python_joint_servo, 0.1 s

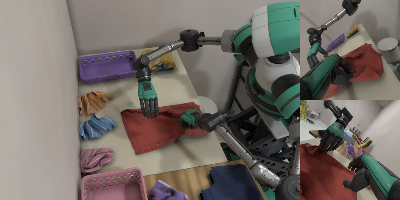R joints 84 42 -67 83 122 -66 -61, 562 -59 863, -3 32 -95, -2 95 32, 37, tips 15 21 124, 21 73 125, 4 73 125, -13 73 122, -27 75 109. L joints 75 58 -68 130 82 -50 -9, 413 26 832, 5 -17 -98, -25 95 -18, 0, tips 15 -46 122, 22 -55 125, 4 -55 124, -12 -51 122, -28 -53 109. Torso joints 149. Base. Camera 746 785 1772, -14 -71 -69, -98 20 0
right.servo_j([1.472, 0.731, -1.176, 1.453, 2.122, -1.153, -1.073])
right.gripper.move(0.037)
right.move_thumb(0.015, 0.021, 0.124)
right.move_index(0.021, 0.073, 0.125)
right.move_middle(0.004, 0.073, 0.125)
right.move_ring(-0.013, 0.073, 0.122)
right.move_little(-0.027, 0.075, 0.109)
left.servo_j([1.304, 1.013, -1.191, 2.265, 1.432, -0.868, -0.161])
left.gripper.move(0.000)
left.move_thumb(0.015, -0.046, 0.122)
left.move_index(0.022, -0.055, 0.125)
left.move_middle(0.004, -0.055, 0.124)
left.move_ring(-0.012, -0.051, 0.122)
left.move_little(-0.028, -0.053, 0.109)
torso.move(0.149)
base.move(0.000, 0.000, 0.000)

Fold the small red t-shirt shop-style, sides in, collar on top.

right.servo_j([1.471, 0.635, -1.162, 1.337, 2.125, -1.148, -1.111])
right.gripper.move(0.040)
right.move_thumb(0.015, 0.019, 0.124)
right.move_index(0.021, 0.075, 0.125)
right.move_middle(0.004, 0.074, 0.125)
right.move_ring(-0.013, 0.075, 0.122)
right.move_little(-0.027, 0.077, 0.109)
left.servo_j([1.303, 1.013, -1.191, 2.264, 1.433, -0.867, -0.162])
left.move_thumb(0.017, -0.059, 0.115)
left.move_index(0.020, -0.043, 0.120)
left.move_middle(0.004, -0.053, 0.122)
